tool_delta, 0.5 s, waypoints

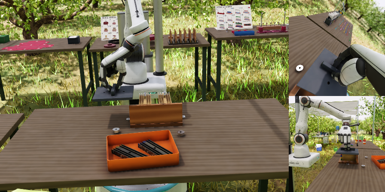R -166 498 1510, -1 100 -1, -100 -1 1, 10, tips 22 53 175, 33 84 177, 9 85 177, -14 60 80, -31 59 72. Base. Camera 667, -2 34 94, 100 5 0

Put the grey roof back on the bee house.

R498327466502499500490t502520492i498489496m499490495r500500500l501500500 B500500500
